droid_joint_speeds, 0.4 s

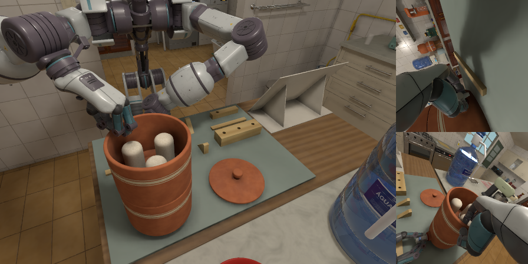R joints 106 50 -64 97 86 -73 1, 787 -188 297, 0 0 -100, 71 70 0, 0, tips 24 48 132, 27 71 135, 9 55 79. L joints 117 18 -125 115 -8 -63 33, 708 -129 62, 94 12 -32, -9 99 10, 13, tips 21 -40 153, 30 -72 154, 6 -74 155. Torso joints 463. Base. Camera 1247 -149 656, -71 28 -64, 35 94 2

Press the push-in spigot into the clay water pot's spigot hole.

[0.00, 0.00, 0.00, 0.00, 0.00, 0.00, 0.00, 1.00, 0.000, 0.000, 0.000, 0.000, 0.000, 0.000, 0.000, 0.000, 0.000, 0.00, 0.00, 0.01, 0.05, 0.01, -0.05, -0.02, 0.83, 0.000, 0.016, 0.001, 0.000, -0.018, 0.001, 0.000, -0.017, 0.001, 0.000, 0.000, 0.000, 0.000]
